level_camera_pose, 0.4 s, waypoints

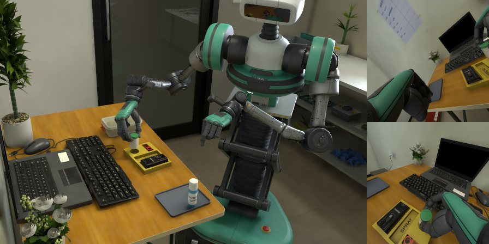R -153 675 1187, 33 89 -30, -69 1 -72, 25, tips 15 26 124, 24 66 126, 6 66 126, -10 43 56, -22 42 51. L 107 645 1108, -32 85 -41, 53 53 66, 0, tips 21 -44 80, 17 -47 124, 6 -44 74, -10 -41 66, -22 -38 60. Base. Camera 760, 2 45 89, 100 -5 0
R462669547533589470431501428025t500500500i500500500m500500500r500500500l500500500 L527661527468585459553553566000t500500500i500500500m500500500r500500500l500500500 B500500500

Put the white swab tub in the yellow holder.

R462675547533590471431502428011t501515496i499492498m500492498l501499501 Li499499501
